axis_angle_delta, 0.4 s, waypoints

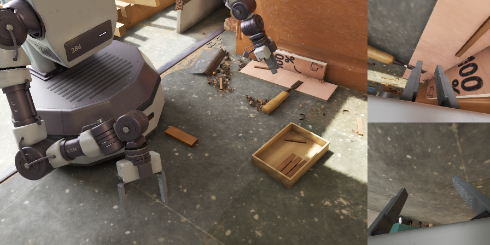R 505 -215 103, 34 -34 -88, 31 92 -24, 104. L 462 623 47, 49 12 -86, -23 97 0, 28. Camera 980 -510 862, -52 54 -66, 77 63 -10

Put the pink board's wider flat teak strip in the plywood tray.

right position: 0.0 0.0 0.0
left position: -9.2 3.6 -0.6; rotation: 0.48 0.84 0.25 0.1
